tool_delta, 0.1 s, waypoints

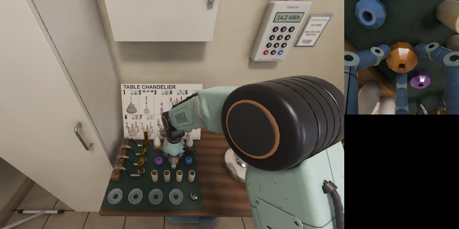R 7 599 372, -1 100 0, -87 0 -49, 39, tips 0 -27 146, 25 15 146, -24 14 146. Base. Head 0 41. Camera 636, 0 66 75, 100 0 0

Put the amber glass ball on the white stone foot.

R500500498501500500484t500511495i485491493m514492494 B501499500 E499500
